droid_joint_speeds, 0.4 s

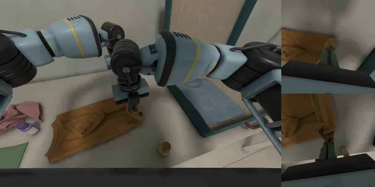R joints 123 9 -86 103 -83 94 -106, 404 31 179, 0 -1 -100, 34 -94 1, 3. L joints 129 17 -102 67 -76 87 -110, 610 108 172, 0 0 -100, 35 -94 0, 8. Torso joints 400. Base. Head 0 49. Camera 195 0 501, 66 0 -75, 0 -100 0

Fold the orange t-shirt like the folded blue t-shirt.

[0.00, 0.00, 0.00, 0.00, 0.00, 0.00, 0.00, 0.98, 0.00, 0.00, 0.00, 0.00, 0.00, 0.00, 0.00, 0.93, 0.000, -0.070, 0.168, 0.002, 0.00, 0.00]
